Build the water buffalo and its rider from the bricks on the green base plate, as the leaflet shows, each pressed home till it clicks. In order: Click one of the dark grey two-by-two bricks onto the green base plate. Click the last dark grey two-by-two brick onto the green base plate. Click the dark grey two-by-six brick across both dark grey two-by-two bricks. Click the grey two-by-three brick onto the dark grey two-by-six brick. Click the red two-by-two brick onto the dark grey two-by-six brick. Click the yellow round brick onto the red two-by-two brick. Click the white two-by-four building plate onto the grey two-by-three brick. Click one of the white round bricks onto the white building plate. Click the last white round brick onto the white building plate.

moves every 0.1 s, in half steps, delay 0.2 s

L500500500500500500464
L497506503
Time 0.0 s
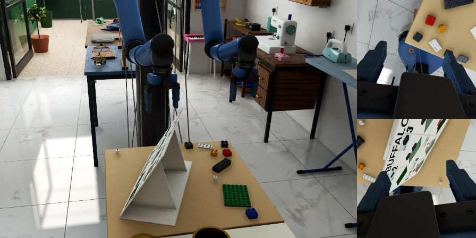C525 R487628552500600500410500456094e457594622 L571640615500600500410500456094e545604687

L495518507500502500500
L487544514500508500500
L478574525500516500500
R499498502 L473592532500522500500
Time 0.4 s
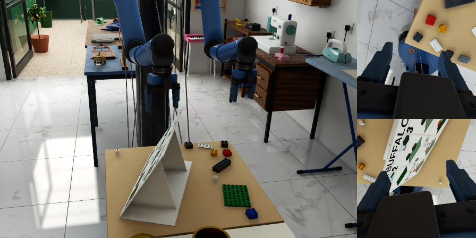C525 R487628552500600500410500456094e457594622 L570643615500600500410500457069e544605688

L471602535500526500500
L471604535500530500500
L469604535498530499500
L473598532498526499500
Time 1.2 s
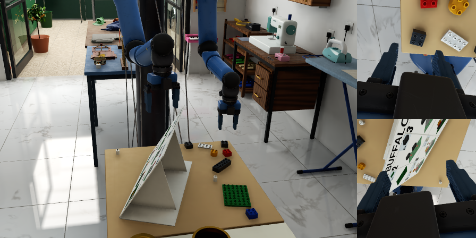C525 R487628552500600500410500456094e457594622 L558687629500600500400500494058e537609704

L496526505498504499500
L499512502
L500504500500500500500
hold
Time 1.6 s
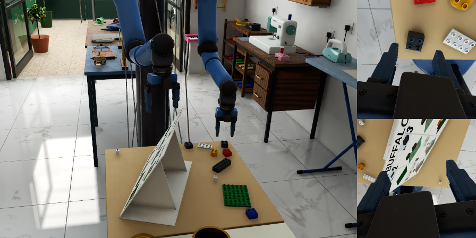C525 R487628552500600500410500456094e457594622 L557693631500600500400500498058e537609704

L500498500
hold
L502510501
L504526500500502500500
L504538500500504500500
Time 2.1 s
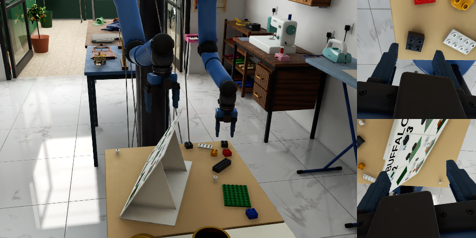C525 R487628552500600500410500456094e457594622 L557694631500600500400500498058e537609704

L504546502
L502538501
L500520500500500500460
L498508499500500500460
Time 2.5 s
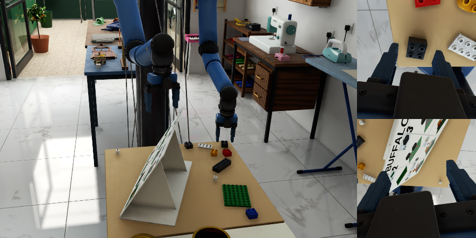C525 R487628552500600500410500456094e457594622 L558702631500600500400500500058e539609700

L498504499500500500460
L500504500500500500460
L500504500498500499465
hold
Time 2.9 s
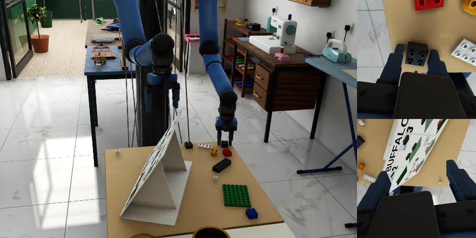C525 R487628552500600500410500456094e457594622 L558705631500600500400500500035e539608698

L500504500500500500500
hold
hold
L502488501
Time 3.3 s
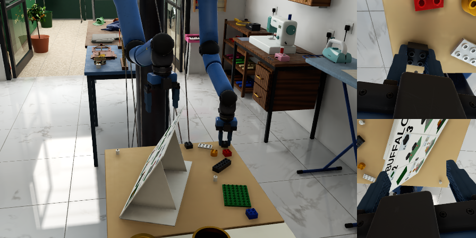C525 R487628552500600500410500456094e457594622 L558705631500600500400500500031e539608698

L506466501500498500500
L527438494500494500500
L547418488500488500500
L566412483500484500500
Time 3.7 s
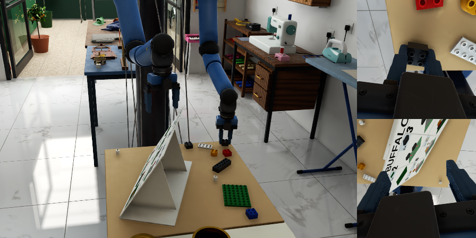C525 R487628552500600500410500456094e457594622 L559700630500600500400500498031e539609701

L579412480500482500500
L586414479502478501500
L588416478503476499500
L587418477501476498500
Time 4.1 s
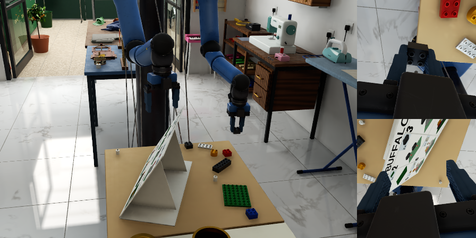C525 R487628552500600500410500456094e457594622 L572683627500600499401500488031e541608700

L587416477500476500500
L586416479500478500500
L584418478501478498500
L577426479501482498500
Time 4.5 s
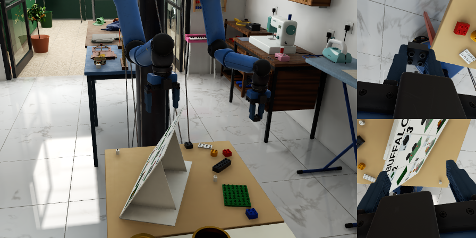C525 R487628552500600500410500456094e457594622 L592664622500600500405499470031e550605691

R500500500 L569434482500486500500
L557446486500490500500
L542456488500492500500
L527472492
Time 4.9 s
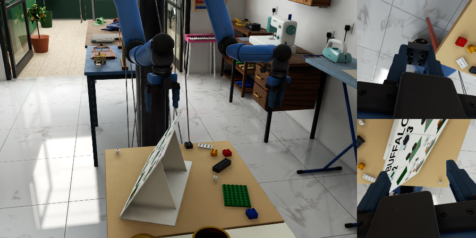C525 R487628552500600500410500456094e457594622 L609648617500600500410500457031e561598681

L517484496500498500500
L507492499
hold
hold
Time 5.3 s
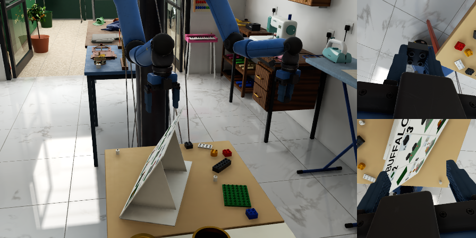C525 R487628552500600500410500456094e457594622 L616641615500600500412500453031e567594677

B501500497
B504501487
B507502472
B511504458
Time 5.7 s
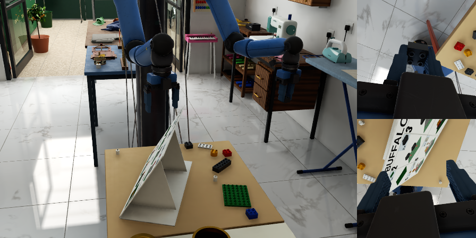C525 R485628552500600500410500457094e456594622 L615640613500600500411500454031e566594675

L499500497 B514504447
B517504438
B518505432
B519505430
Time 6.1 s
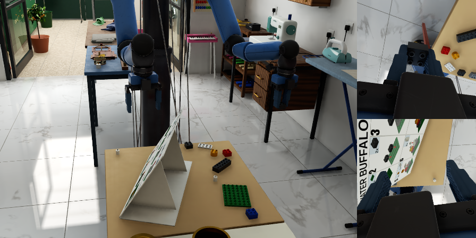C525 R468628548500600500405500469094e450594622 L604640592500600500406500467031e565594663

B519505430
B518504433
B515504439
B513504449
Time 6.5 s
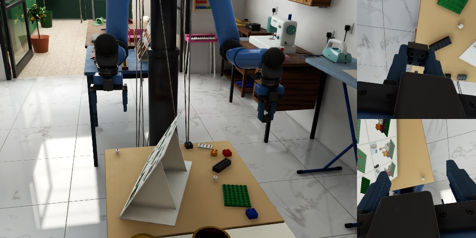C525 R438628547500600500400500491094e437594623 L581640560500600500401500488031e558594638

B510503461
B507502474
B503501488
hold
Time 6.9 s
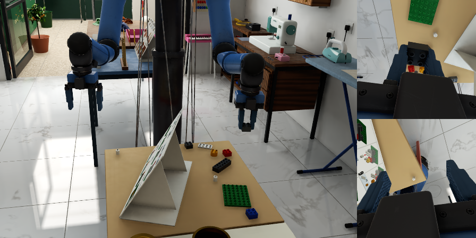C525 R417629550500600500400500506094e426594626 L560641541500600500400500503031e548594620

hold
R501500503 L501500503 B500500500
R500508500e500510500 L500508500e500508500
R498522499e500522500 L498520499e500522500
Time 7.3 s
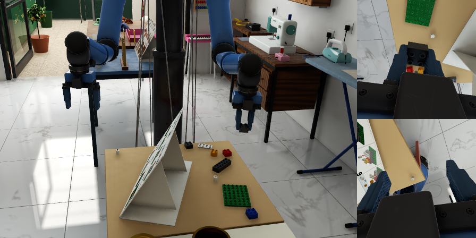C525 R417628550500600500400500506094e426594626 L560640541500600500400500503031e548594619

R498532499e500534500 L498532499e500534500
R500540500e500540500 L500542500e500540500
R500550500e499542502 L500550500e500542500
R502548501e499542502 L500548500e500540500
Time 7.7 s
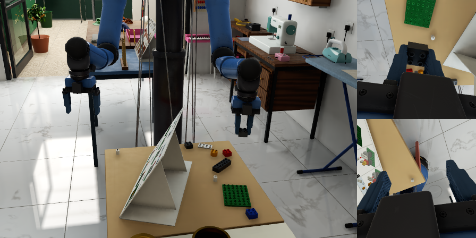C525 R417634550500600500400500506094e426599626 L560646541500600500400500503031e547598619

R500540500e500540500 L500540500e500540500
R500538500e500540500 L500538500e500540500
R500540500e500540500 L500540500e500540500
R500540500e500540500 L500540500e500540500
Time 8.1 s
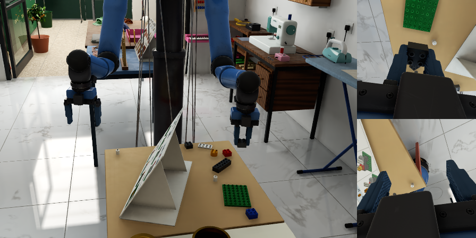C525 R417646550500600500400500506094e426610626 L560658541500600500400500503031e547610619

R500540500e500540500 L499540502e500540500
R499536502e500540500 L499536502e500540500
R499536502e500540500 L500536500e500540500
R500540500e500540500 L500540500e500540500
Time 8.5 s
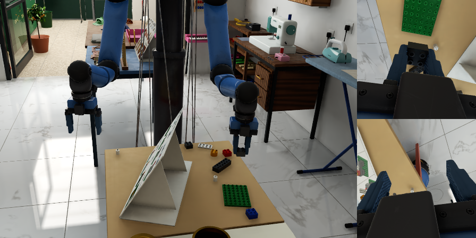C525 R417654550500600500400500506094e426617626 L560666541500600500400500503031e547617619

R500540500e500540500 L500540500e500540500
R500538500e500540500 L500538500e500540500
R500538500e500540500 L502538501e500540500
R500538500e500540500 L502538501e500540500
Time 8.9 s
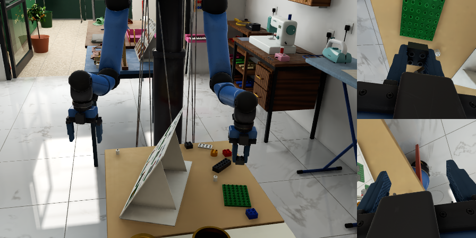C525 R417664550500600500400500506094e426628626 L560676541500600500400500503031e547628619

R500534500e500540500 L499534502e500540500
R500524500e499536497 L499524502e499538497
R500512500e499522497 L500514500e501522498
R499504502
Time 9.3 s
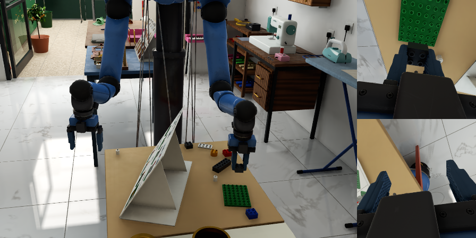C525 R417671550500600500400500506094e426637626 L560683541500600500400500503031e547637619

hold
hold
hold
hold
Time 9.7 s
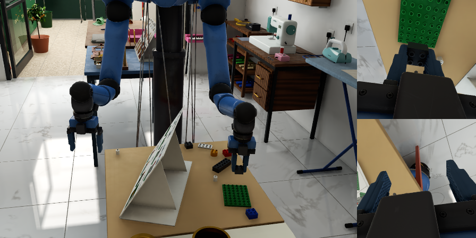C525 R417671550500600500400500506094e425637626 L560683541500600500400500503031e547637619

L500512500
L499528502
L499546502
L500560500
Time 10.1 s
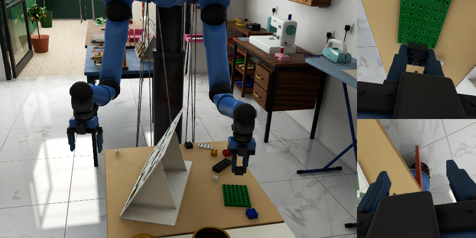C525 R417672550500600500400500506094e425637626 L560685541500600500400500503031e547637619

L500558500
L500546500
L500530500
L500518500
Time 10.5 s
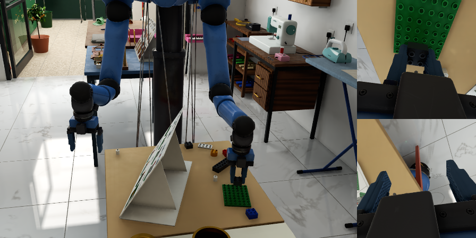C525 R417672550500600500400500506094e425637626 L560699541500600500400500503031e547638620

hold
hold
hold
hold
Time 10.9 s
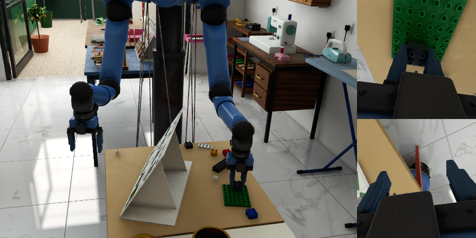C525 R417672550500600500400500506094e425637626 L560701541500600500400500503031e547638620

L494502499
L490502498
hold
hold
L500500500
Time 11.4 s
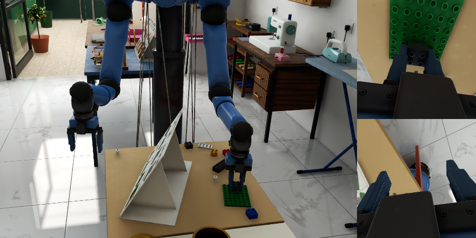C525 R417672550500600500400500506094e425637626 L558701541500600500400500503031e547638620

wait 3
L500502500
L500504500
L500504500
L500504500
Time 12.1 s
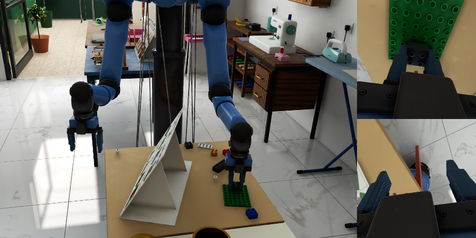C525 R417672550500600500400500506094e425637626 L558702541500600500400500503031e547638620

L500506500
L501514503
L501522503
L501522503
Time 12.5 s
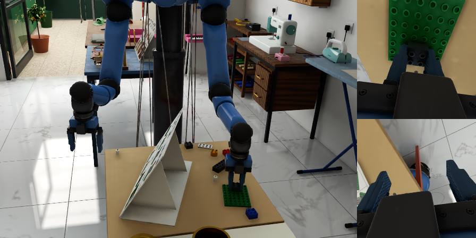C525 R417671550500600500400500506094e425637626 L558703541500600500400500503031e547637619

hold
hold
L501508503
L501502503500500500517
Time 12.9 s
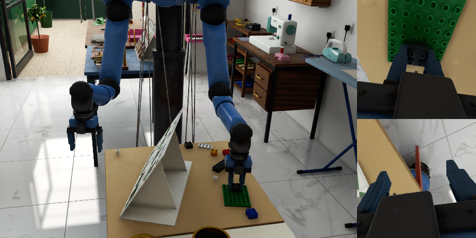C525 R416671551500600500400500506094e425637626 L558703541500600500400500503031e547637619

L499500502
hold
hold
hold
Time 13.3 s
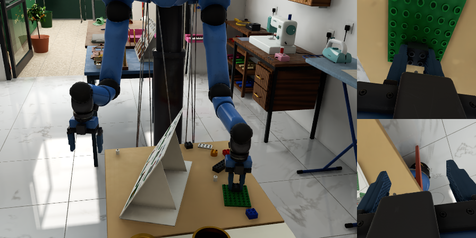C525 R417672550500600500400500506094e425638626 L558703541500600500400500503032e547638620

hold
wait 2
L502482501
L498464505
L484454530500498500500
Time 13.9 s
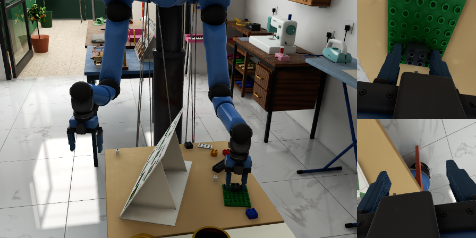C525 R417672550500600500400500506094e425637626 L558703541500600500400500503048e547638620

L468452562498494499511
L454466589496490500500
L446484603496488500500
L444496608496488500500
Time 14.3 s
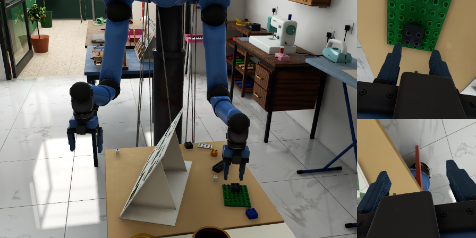C525 R417672550500600500400500506094e425637626 L554693550500600498400500500048e543645633

L441500609494486499500
L443502610494484499500
L444502608494484499500
L444500608494484499500
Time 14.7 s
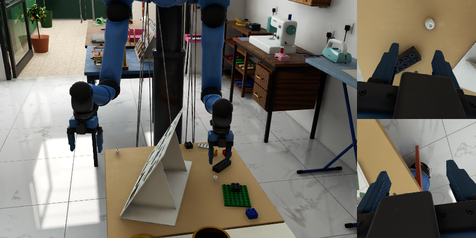C525 R417672550500600500400500506094e425637626 L543692571501600494400500492059e540652652

L444500608494486499500
L444500608494486499500
L446500607494486499500
L450502598496488500500
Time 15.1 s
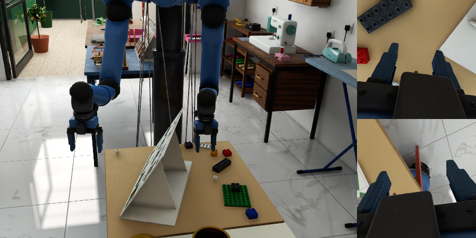C525 R417672550500600500400500506094e425637626 L529692597503599488402501479059e542653684

L455502587496490500500
L463500573
L471500555499496502500
L479502537
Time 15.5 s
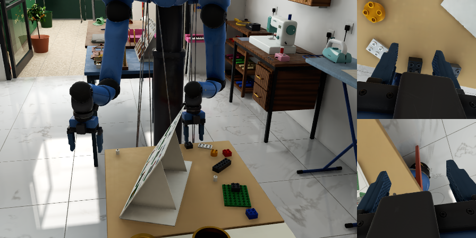C525 R417672550500600500400500506094e425637626 L520692616505599484404500471059e551649695

L488502523500498500500
hold
hold
hold
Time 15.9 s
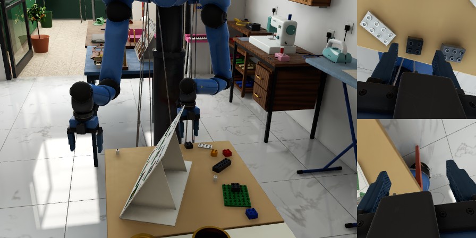C525 R417672550500600500400500506094e426637626 L515692625506598483405500469059e560647697

hold
L503502499500514500500
L505504498500530500500
L507504499500546500500
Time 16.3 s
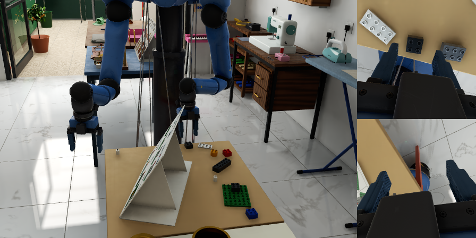C525 R417672550500600500400500506094e425637626 L515692625505599484405500470059e560647697

L504506500500558500500
L502506501500562500500
L500506500500562500500
L500506500500562500500
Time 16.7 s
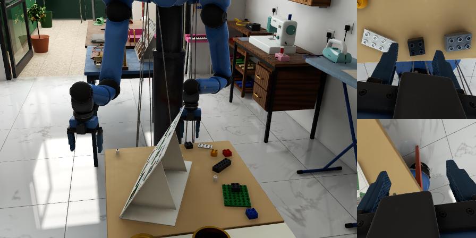C525 R417672550500600500400500506094e425637626 L516693625499599483400500507059e559646701

L499506502500562500500
L499506502500562500500
L499506502500562500500
L497506501500562500500
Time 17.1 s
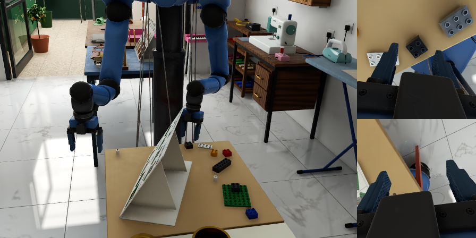C525 R417672550500600500400500506094e425637626 L516695625491599486415500552059e556645705

L499508502500562500500
L499510502500562500500
L499514502500558500500
L499526502500536500500
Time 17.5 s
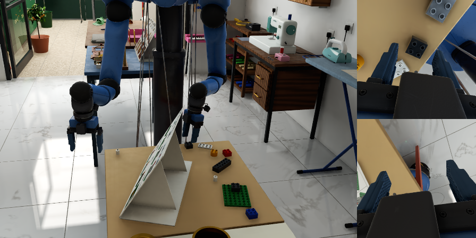C525 R417672550500600500400500506094e425637626 L516697625485599492448499586059e552646705

L499536502
L500530500
L500516500498500499460
L500506500498500499460
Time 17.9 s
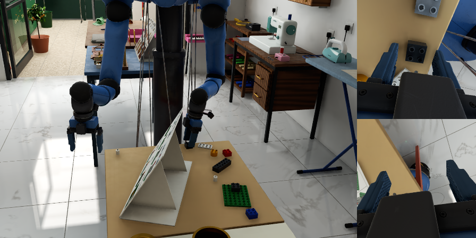C525 R417672550500600500400500506094e425637626 L515703626483599495468499595059e550647704

L501504503500500500460
L500504500
L500504500500500500460
L500502500500500500466
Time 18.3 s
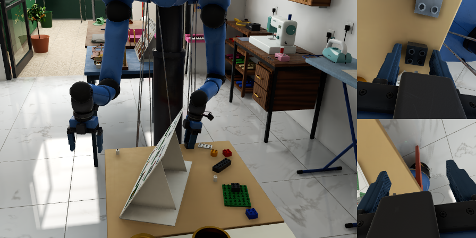C525 R417672550500600500400500506094e425637626 L515705626484599495469500595034e551646704

hold
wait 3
L501484498500498500500
L504466491500496500500
L519460458500488500500
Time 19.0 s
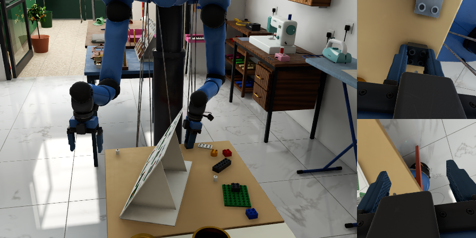C525 R417672550500600500400500506094e425638626 L515703625484599495468500595031e550646704

L533462420500478500500
L541474396500470500500
L546488387500466500500
L549492384501462498500
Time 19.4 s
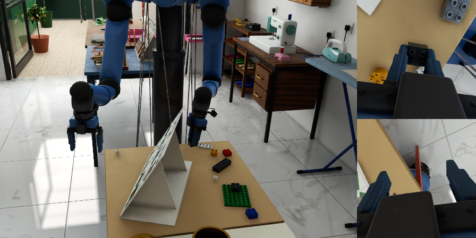C525 R417671551500600500400500506094e425637626 L520696613484598492457500590031e545649698

L548494386501458498500
L548494386498456499500
L547494388498454499500
L547496388498454499500
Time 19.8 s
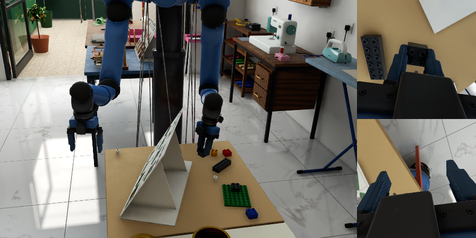C525 R417672550500600500400500506094e425637626 L531695588487599489432499573031e539654675

L547496388499454497500
L547494388499454497500
L547494388500456500500
L547496388498460499500
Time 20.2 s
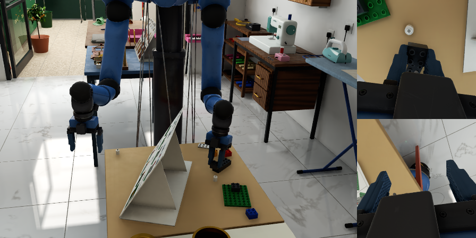C525 R417672550500600500400500506094e425638626 L542694562492599485411500545031e540652652

L547496389498462499500
L543502397498468499500
L538510408498474499500
L528524431498482499500
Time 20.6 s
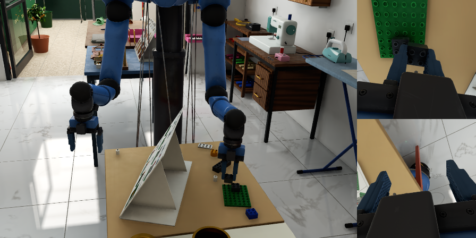C525 R417672550500600500400500506094e425637626 L554693535497599484401500514031e545641624

L514534458498488499500
L505532483
L499524497
L497512501500500500500
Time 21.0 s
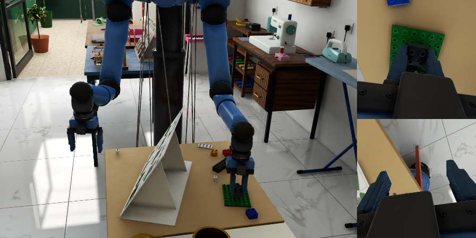C525 R417672550500600500400500506094e425638626 L558699525499599483400500503031e547633614

hold
hold
hold
hold
L500502500
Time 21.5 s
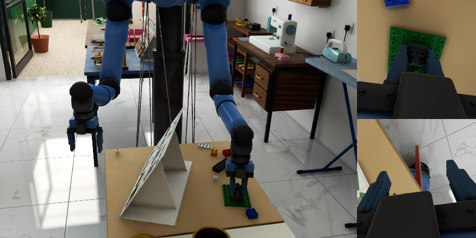C525 R417672550500600500400500506094e425637626 L558701524500599483400500503031e547633613

hold
L500502500
L500502500
L500504500
L499508502
